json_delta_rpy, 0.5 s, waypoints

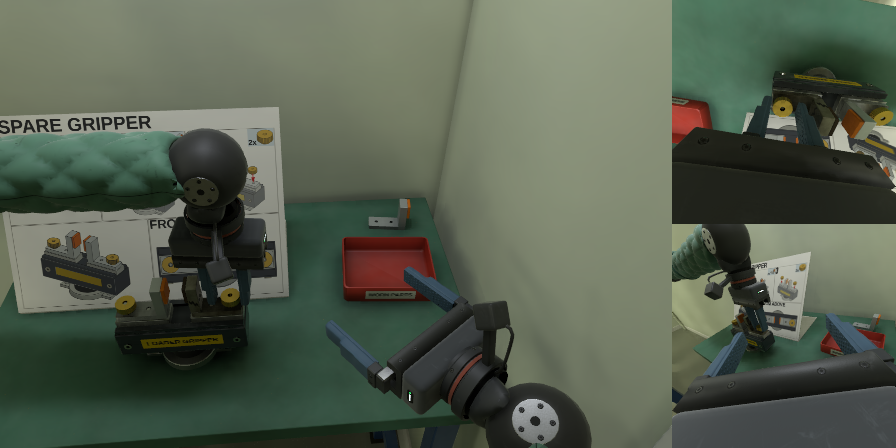R 552 -246 1076, 66 75 -7, 75 -66 4, 110. L 608 -45 992, 0 1 -100, -14 99 0, 34. Camera 160 -253 1539, 74 10 -66, 15 -99 2

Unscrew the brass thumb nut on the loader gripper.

{"right": {"position": {"x": -0.3, "y": -0.2, "z": 0.3}, "rotation": {"roll": -0.1, "pitch": -0.1, "yaw": 0.0}}, "left": {"position": {"x": 0.2, "y": 0.2, "z": 0.5}, "rotation": {"roll": -0.1, "pitch": 0.5, "yaw": -64.9}}}
